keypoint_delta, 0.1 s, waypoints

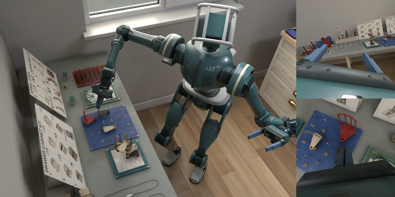R -246 1339 1194, -27 84 -46, -87 0 50, 2. L 546 1124 807, -91 7 -40, -34 41 84, 110. Base. Camera 1411, 3 73 69, 100 -4 0

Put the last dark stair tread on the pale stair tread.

R500480500496500502504500498 L500500500 B500500500
